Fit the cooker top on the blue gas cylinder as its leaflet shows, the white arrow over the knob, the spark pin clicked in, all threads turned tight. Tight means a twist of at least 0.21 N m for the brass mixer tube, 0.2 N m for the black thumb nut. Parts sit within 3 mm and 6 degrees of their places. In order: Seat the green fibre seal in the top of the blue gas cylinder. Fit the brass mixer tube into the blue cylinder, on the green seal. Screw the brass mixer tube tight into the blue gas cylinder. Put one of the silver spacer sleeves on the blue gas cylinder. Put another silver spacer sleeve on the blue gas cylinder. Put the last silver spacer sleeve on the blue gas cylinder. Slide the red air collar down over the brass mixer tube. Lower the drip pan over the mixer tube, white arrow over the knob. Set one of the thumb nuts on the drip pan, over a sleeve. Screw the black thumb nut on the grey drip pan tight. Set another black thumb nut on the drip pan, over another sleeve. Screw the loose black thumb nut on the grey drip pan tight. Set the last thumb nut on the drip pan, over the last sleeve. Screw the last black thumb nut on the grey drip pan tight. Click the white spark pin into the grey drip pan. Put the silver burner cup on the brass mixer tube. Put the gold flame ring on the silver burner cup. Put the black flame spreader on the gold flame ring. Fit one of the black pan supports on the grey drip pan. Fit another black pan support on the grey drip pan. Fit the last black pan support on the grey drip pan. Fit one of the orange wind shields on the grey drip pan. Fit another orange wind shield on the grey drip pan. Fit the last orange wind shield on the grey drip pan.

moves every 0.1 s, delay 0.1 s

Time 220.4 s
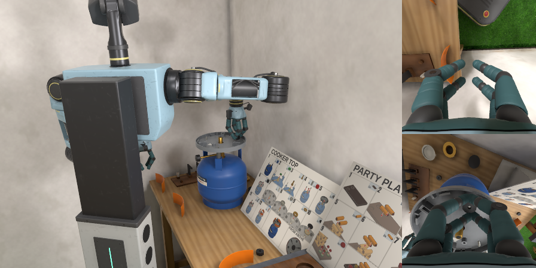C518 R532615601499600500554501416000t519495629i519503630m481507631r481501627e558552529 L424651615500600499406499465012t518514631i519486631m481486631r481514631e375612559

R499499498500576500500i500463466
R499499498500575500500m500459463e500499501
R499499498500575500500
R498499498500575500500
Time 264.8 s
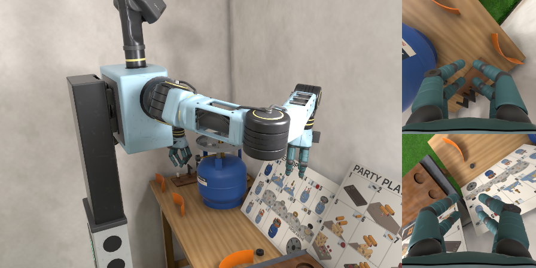C518 R565604483488599503520499598033t519475631i519525631m481525631r481475631e532553417 L466651619499600500413500550012t518514631i519486631m481486631r481514631e396601589

R491520504500456498500
R490523505500451499500
R490524505500448499500
R490525505500447499500
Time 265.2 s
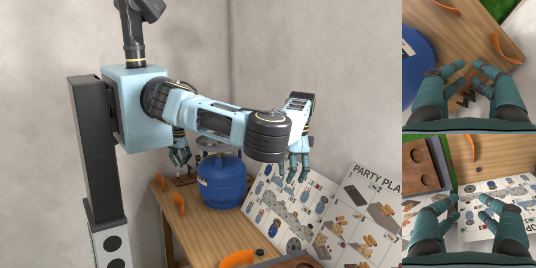C518 R562612485489599497468499595034t519475631i519525631m481525631r481475631e533556419 L466651619499600500413500550012t518514631i519486631m481486631r481514631e396601589

R489525505501446499500
R489525505501446499500
R489524504501447499500
R489524504501447499500
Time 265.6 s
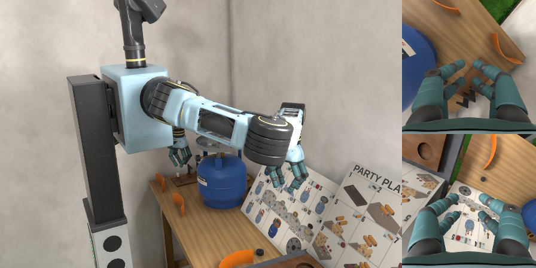C518 R559620486494600493419499559034t519475631i519525631m481525631r481475631e533559420 L466652619499600500413500550012t518514631i519486631m481486631r481514631e396601589

R489525504502447499500e500503501
R489525505502446499500
R489525505502446500500
R489524505501446500500
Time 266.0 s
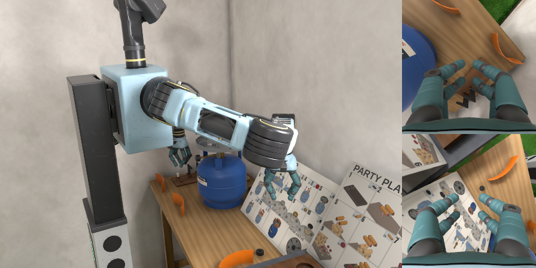C518 R556628487498600492400499510034t519475631i519525631m481525631r481475631e533560421 L466652619499600500413500550012t518514631i519486631m481486631r481514631e396601589

R490525504501447500500
R490525504501447500500
R489525503501447501500
R489524504501446501500
